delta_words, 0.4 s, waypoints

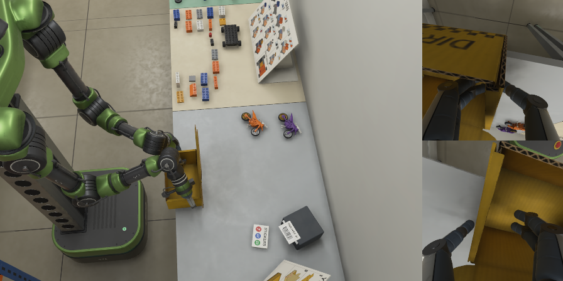R -128 1569 618, 12 99 2, -45 4 89, 66, tips 0 -41 146, 12 45 148, -12 39 147. L -167 1582 802, 40 91 -10, -9 15 98, 15, tips 0 16 143, 12 -17 145, -12 -16 145. Base. Camera 2419, -2 87 49, 100 3 0

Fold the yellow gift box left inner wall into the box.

R left 6 up 93 away 21 tipaway 10 cw 4 close 1t500499500i500496499m500501500 L left 1 down 5 away 2 tipaway 0 close 14t500479490i500516494m500519493 B500500500
